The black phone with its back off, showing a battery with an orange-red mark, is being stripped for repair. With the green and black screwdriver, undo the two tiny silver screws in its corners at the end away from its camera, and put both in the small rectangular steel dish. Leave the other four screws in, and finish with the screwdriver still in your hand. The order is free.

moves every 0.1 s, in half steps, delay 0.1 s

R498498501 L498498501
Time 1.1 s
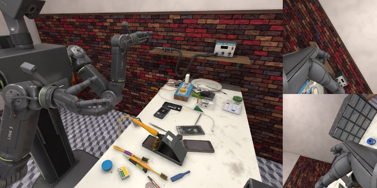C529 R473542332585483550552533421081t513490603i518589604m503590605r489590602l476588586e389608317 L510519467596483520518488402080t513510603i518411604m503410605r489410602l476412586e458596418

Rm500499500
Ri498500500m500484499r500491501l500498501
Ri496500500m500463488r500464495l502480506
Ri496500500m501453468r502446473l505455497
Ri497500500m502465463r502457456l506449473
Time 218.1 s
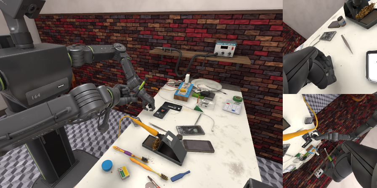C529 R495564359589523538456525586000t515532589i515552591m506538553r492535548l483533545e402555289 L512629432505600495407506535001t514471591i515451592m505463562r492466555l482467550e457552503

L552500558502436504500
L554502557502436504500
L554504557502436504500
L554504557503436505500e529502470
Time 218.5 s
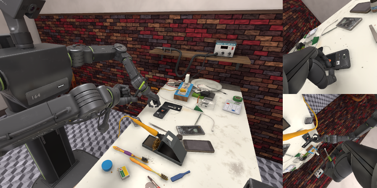C529 R495564359589523538456525586000t515532589i515552591m506538553r492535548l483533545e402555289 L520629440504600496400504504001t514471591i515451592m505463562r492466555l482467550e459553501

L552506558503436505500e532502467
L551508557503436505500
L548510551504440503500
L542512543504444503500
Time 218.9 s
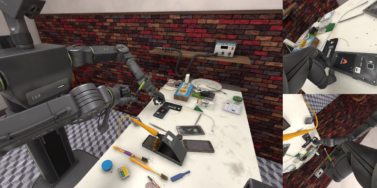C529 R495564359589523538456525586000t515532589i515552591m506538553r492535548l483533545e402555289 L530630451501600498407501464001t515471591i515451592m505463562r492466556l482467550e463553497

L528518530504454503500
L516522516502466504500
L506518506501480502500
hold
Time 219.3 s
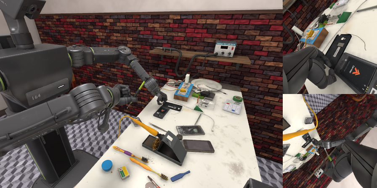C529 R495564359589523538456525586000t515532589i515552591m506538553r492535548l483533545e402555289 L535634456500600500419500442001t515471591i515451592m505463562r492466556l482467550e467555492

hold
hold
L497504499
L496510500
L496512500
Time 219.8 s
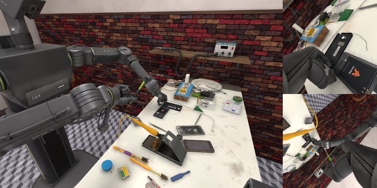C529 R495564359589523538456525586000t515532589i515552591m506538553r492535548l483533545e402555289 L535635456500600500420500440001t515471591i515451592m505463562r492466556l482467550e468556491

L497510499
L497508499
hold
L497502499
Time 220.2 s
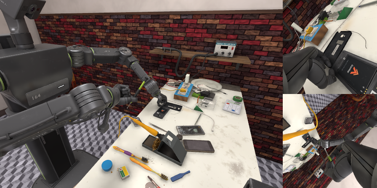C529 R495564359589523538456525586000t515532589i515552591m506538553r492535548l483533545e402555289 L535637456500600500420500440001t515471591i515451592m505463562r492466556l482467550e468557490

hold
hold
hold
Lt500495500i500505500
hold
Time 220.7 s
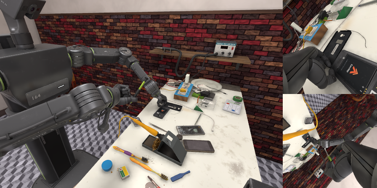C529 R495564359589523538456525586000t515532589i515552591m506538553r492535548l483533545e402555289 L535637456500600500420500440001t515471591i515451592m505463562r492466556l482467550e468557490

Lt500495500i500503500
Lt500500499
Lt501497497i501504497m500500499r500500499l500500499
Lt501497497i501505496m500500497r500500497l500500498
Lt501496498i501506497
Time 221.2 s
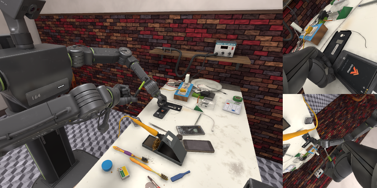C529 R495564359589523538456525586000t515532589i515552591m506538553r492535548l483533545e402555289 L535637456500600500420500440000t514468590i515453592m505463562r492466555l482467550e468557490

Li501506497m500500497l501500498
Lm500500497r500500498l501500498
Lt501495498r500500498
Lm500500497r500500498l500500498
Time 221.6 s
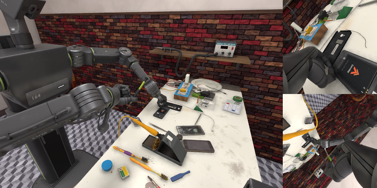C529 R495564359589523538456525586000t515532589i515552591m506538553r492535548l483533545e402555289 L535637456500600500420500440000t515468590i515453592m505463557r492466552l483467547e468557490

Lr500500498l500500498
Lm500500498r500500498
Lm500500498r500500498l500500498
Lr500499498l500499498
Lm500499498
hold
Lr499499499l500499499
L497498499502500499500
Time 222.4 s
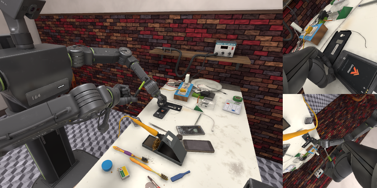C529 R495564359589523538456525586000t515532589i515552591m506538553r492535548l483533545e402555289 L535637456500600500420500440000t515468590i515453592m505463553r492466548l482466543e468557490

L497498499505500493500
L497498499509500488500r500499499
L497498499513500482500
L497498499515500481500r500499500
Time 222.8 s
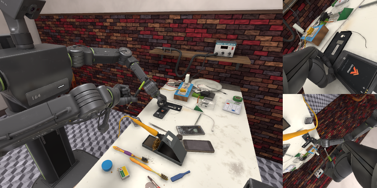C529 R495564359589523538456525586000t515532589i515552591m506538553r492535548l483533545e402555289 L535637456504600503420505440000t515468590i515453592m505462553r491465547l482465542e468557490

L496498497515500481500t500496498i501506496
L497496499515500481500
L496496497515500481500
L497496499515500481500e507506487
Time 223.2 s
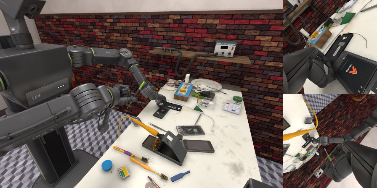C529 R495564359589523538456525586000t515532589i515552591m506538553r492535548l483533545e402555289 L535637457514598511421518441000t515467590i515453593m505462553r491464547l482465542e469558489

L496496497513500482500t500498500i501505496l500500501
L496498497510500485500i500503498m500500502r500500501l500501502
L496498497509500488500i500500501m500501503r500501502
L497498499506500490500t501497498i500501500r500501502l501501502
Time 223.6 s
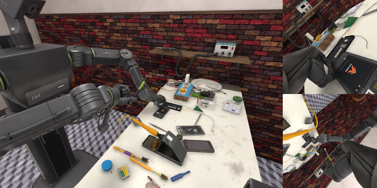C529 R495564359589523538456525586000t515532589i515552591m506538553r492535548l483533545e402555289 L535637457523596518424529442000t514467590i516456590m505462554r491464548l482466544e470559487

L497496499t501497498i501503499l501500501
L498494501t501496498
L498492501502500499500t500498499i500502499
L498488501
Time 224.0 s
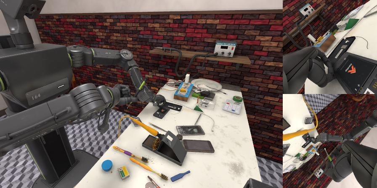C529 R495564359589523538456525586000t515532589i515552591m506538553r492535548l483533545e402555289 L536636457527594520425533443000t515466590i517457591m505463555r492465549l482466545e470560487

L497484499m500500501r500500501
L497482499l500500501
hold
hold
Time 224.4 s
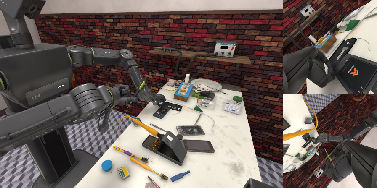C529 R495564359589523538456525586000t515532589i515552591m506538553r492535548l483533545e402555289 L536634457527594520425533443000t514466590i516456591m505463556r492465550l482466545e470559487

Lt501497499i501503499r500500499l500500499
Lm500499499
Lt501496498i501504498m500499498r500499498
Lt500498499i500502499l500499498
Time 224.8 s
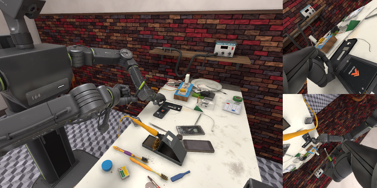C529 R495564359589523538456525586000t515532589i515552591m506538553r492535548l483533545e402555289 L536634457527594520425533443000t515465590i517457591m505463555r492465549l482466545e470559487

L497496499499506503500t500499499i500501499m500500499r500500499l500500499
L499496498500516504500t500502500i500498500m500501503r500501502l500500501
L500494500500532509500t500505500i499495500m500501506r500501504l501501505
L502492499499546512500t500505501i499494501m500501507r500501503l501501504
L503490501500556516500t500504501
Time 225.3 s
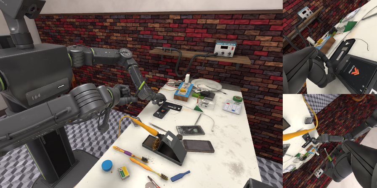C529 R495564359589523538456525586000t515532589i515552591m506538553r492535548l483533545e402555289 L536634456526595518420531449000t515467590i516454591m505463557r492465550l482466546e469558489

L502492499499562519500r500500502l500500501e472474540
L502492499499564519500l500500501
L502494499499566519500
L502496499499566519500r500500502l500500501
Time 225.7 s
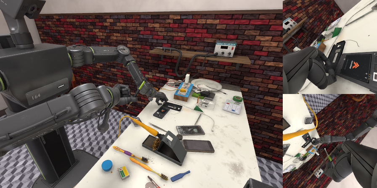C529 R495563359589523538456525586000t515532589i515552591m506538553r492535548l483533545e402555289 L536633456521597511405523478002t515471591i515450592m505464562r492466553l482467548e464555496

L504496500499566519500l500500501
L503498501499566519500
L504500498497564520500r500501501
L504500498498562517500
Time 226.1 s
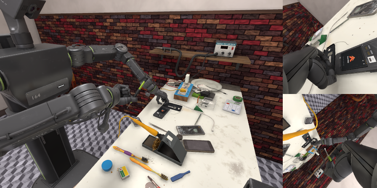C529 R495564359589523538456525586000t515532589i515552591m506538553r492535548l483533545e402555289 L537633456512599504402511514002t514471591i515450592m505464562r492466555l482467550e460552500

L505500497497558515500e510494490
L506498499498550513500
L504496498499540510500
L503496496498528505500
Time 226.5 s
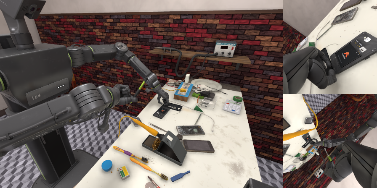C529 R495564359589523538456525586000t515532589i515552591m506538553r492535548l483533545e402555289 L537634456503600501411502546002t514471591i515450592m505464562r492466556l482467550e461551499

hold
hold
hold
hold
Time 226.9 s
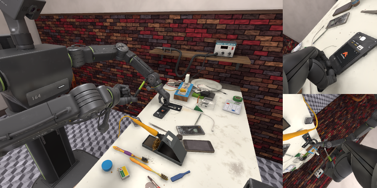C529 R495564359589523538456525586000t515532589i515552591m506538553r492535548l483533545e402555289 L538633455500600500417500556002t514471591i515450592m505464562r492466556l482467550e462551498

hold
L495506498
L493514499
L493518499
L496516500
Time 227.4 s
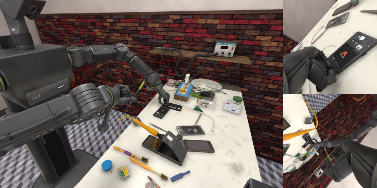C529 R495564359589523538456525586000t515532589i515552591m506538553r492535548l483533545e402555289 L538634455500600500417500556002t514471591i515450592m505464562r492466556l482467550e462552498

L497512499
L497508499
hold
hold
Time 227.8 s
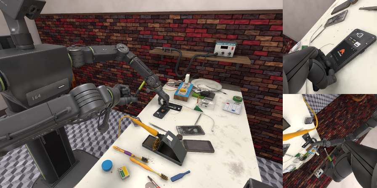C529 R495564359589523538456525586000t515532589i515552591m506538553r492535548l483533545e402555289 L537637455500600500417500556002t514471591i516450592m505464562r492466556l482467550e463553497

Li499499500
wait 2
Lt500495500i500504501
hold
Lt500495500
L496500497t500501499i500505500
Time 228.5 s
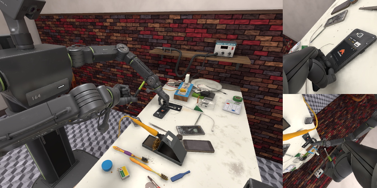C529 R495564359589523538456525586000t515532589i515552591m506538553r492535548l483533545e402555289 L537637455500600500417500556000t514469591i515452591m505464562r492466556l482467550e463553497

Lt500500499i500501500
Lt500497498i500502499m500500499r500500499
Lt501495497i501502498m500500497r500500497l500500498
Lt501495498l501500498
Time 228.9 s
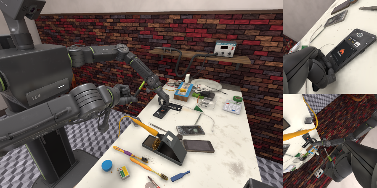C529 R495564359589523538456525586000t515532589i515552591m506538553r492535548l483533545e402555289 L537637455500600500417500556000t514469591i516455591m505464562r492466555l482467550e463553497

Lm500500497
Lm500500497r500500498l501500498
Lr500500498
Li500502500m500500497r500500498l500500498
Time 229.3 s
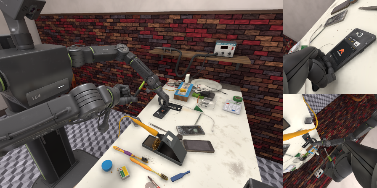C529 R495564359589523538456525586000t515532589i515552591m506538553r492535548l483533545e402555289 L537637455500600500417500556000t515467590i517456590m506464558r492467553l483467547e463553497

Lr500500498l500500498
Lm500499498
Lt500497498i500502499r500499498l500499499
Ll500499499
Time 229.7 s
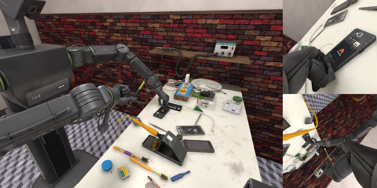C529 R495564359589523538456525586000t515532589i515552591m506538553r492535548l483533545e402555289 L537637455500600500417500556000t515467590i516456590m506464555r492467550l482467545e463553497

Lt500497499
Lt500498500i500501500r499499500
Lm500500501l500500501
Lm500500502r500499501
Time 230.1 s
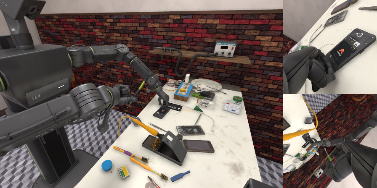C529 R495564359589523538456525586000t515532589i515552591m506538553r492535548l483533545e402555289 L537637455500600500417500556000t514467590i516456590m506463554r492466549l482466544e463553497

hold
L497496499r500500501l500501501
L497490499
L497484499
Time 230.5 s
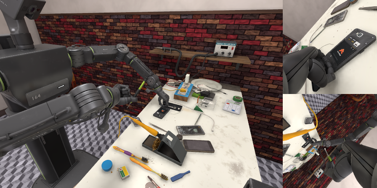C529 R495564359589523538456525586000t515532589i515552591m506538553r492535548l483533545e402555289 L537637455500600500417500556000t514466590i516456591m506463556r492465550l482466545e463553497

L497478499i500502499m500500501
L497474499
L497474499
L497480499
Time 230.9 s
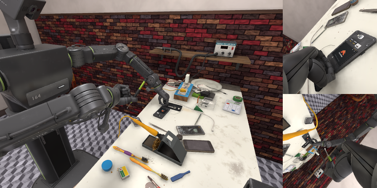C529 R495564359589523538456525586000t515532589i515552591m506538553r492535548l483533545e402555289 L537635455500600500417500556000t514466590i516456591m506463557r491465550l482467546e462552498

hold
hold
hold
L482486484500506500500
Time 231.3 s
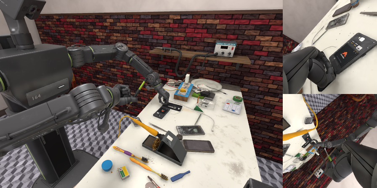C529 R495564359589523538456525586000t515532589i515552591m506538553r492535548l483533545e402555289 L537633455500600500417500556000t514466590i516456591m506463557r491465550l482467546e461551499

L464478467497512499500
L439474442496522497500
L421478425495528496500
L407484412495532496500
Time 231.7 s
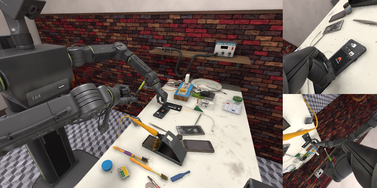C529 R495564359589523538456525586000t515532589i515552591m506538553r492535548l483533545e402555289 L532630450501600499422502562000t514466590i516456591m506463557r491465550l482467546e459551501

L402490407493534495500t500498499
L399496405494536497500t501497499i501503499
L399502405494536497500t501497498m500500499l501499499e506500494
L398506403494536497500t501496498i501504498m500500498r500500499e512500489
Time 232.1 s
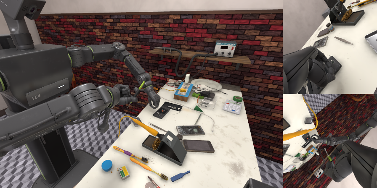C529 R495564359589523538456525586000t515532589i515552591m506538553r492535548l483533545e402555289 L517628435504600496435506576000t514466591i516457591m506463557r491465550l482467546e456551504

L399510405491534496500r500499498e518502483
L404516411492532498500l500500499e519514481
L413518420494526497500m500500499e522520477
L431522435496520497500e523518476
